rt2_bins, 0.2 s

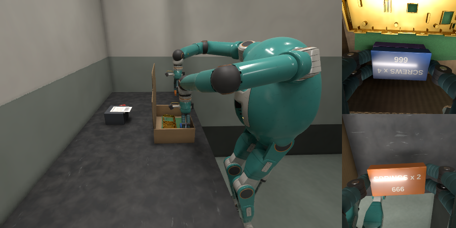R 453 -262 129, 1 -1 -100, 2 -100 1, 69, tips 0 -45 146, 12 41 146, -12 41 146. L 431 71 42, -1 0 -100, 2 -100 0, 71, tips 0 46 145, 12 -42 147, -12 -41 146. Base. Camera 522 895 495, -2 -91 -42, -100 2 1

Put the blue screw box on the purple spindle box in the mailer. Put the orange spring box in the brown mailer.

0 128 128 128 128 128 128 146 128 128 128 128 128 128 128 128 128 128 128 128 128 128 128 105 128 131 128 128 125 128 128 125 128 128 128 128
